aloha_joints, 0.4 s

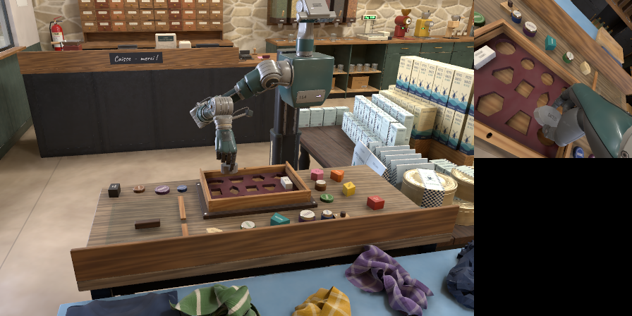R joints -32 50 45 126 62 -89 10, 325 -415 105, -21 3 -98, 98 -7 -21, 19, tips 15 23 124, 14 70 125, 7 45 63, -10 42 56, -22 42 51. Torso joints 742. Base. Camera 1572 -755 699, -88 26 -40, 28 96 1
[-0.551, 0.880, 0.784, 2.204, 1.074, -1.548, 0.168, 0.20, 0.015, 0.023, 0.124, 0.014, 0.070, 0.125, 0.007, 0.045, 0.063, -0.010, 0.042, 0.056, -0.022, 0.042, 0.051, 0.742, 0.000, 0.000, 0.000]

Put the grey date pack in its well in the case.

[-0.637, 0.760, 0.875, 2.104, 1.066, -1.483, -0.057, 0.04, 0.017, 0.048, 0.117, 0.018, 0.046, 0.117, 0.007, 0.044, 0.063, -0.011, 0.042, 0.056, -0.022, 0.042, 0.051, 0.742, 0.000, 0.000, 0.000]
